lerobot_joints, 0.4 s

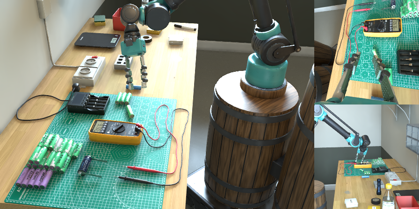R joints -59 24 130 35 93 -64, 376 524 121, -52 25 -82, 75 60 -29, 40. Camera -574 1185 813, 65 -52 -56, -62 -79 1
{"j1.pos": -59.2, "j2.pos": 23.8, "j3.pos": 130.5, "j4.pos": 35.1, "j5.pos": 92.6, "j6.pos": -64.0, "grip.pos": 34}

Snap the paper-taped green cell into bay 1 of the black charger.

{"j1.pos": -64.4, "j2.pos": 30.8, "j3.pos": 131.9, "j4.pos": 28.9, "j5.pos": 91.3, "j6.pos": -90.6, "grip.pos": 35}
